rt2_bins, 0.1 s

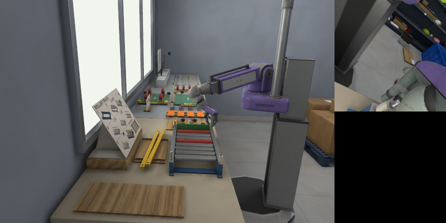R 320 301 93, -2 1 -100, -100 -2 2, 11, tips 14 34 122, 24 60 122, 6 60 123, -8 29 64, -17 31 57. Base. Camera 132 1820 633, 29 -91 -29, -95 -31 1

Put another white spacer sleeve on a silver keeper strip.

0 128 128 128 128 128 128 224 128 128 128 128 128 128 128 128 128 128 128 128 128 128 128 128 128 128
